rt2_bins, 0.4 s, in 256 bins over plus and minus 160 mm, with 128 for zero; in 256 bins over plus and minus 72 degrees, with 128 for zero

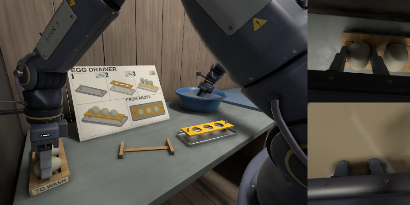R 633 -305 50, 25 43 -87, 87 -49 0, 31. L 468 482 43, 0 14 -99, 100 0 0, 44. Base. Camera 68 448 300, 77 -57 -28, -59 -81 1

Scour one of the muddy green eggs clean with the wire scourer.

0 128 128 128 128 128 128 186 131 108 165 125 128 121 164 128 128 128
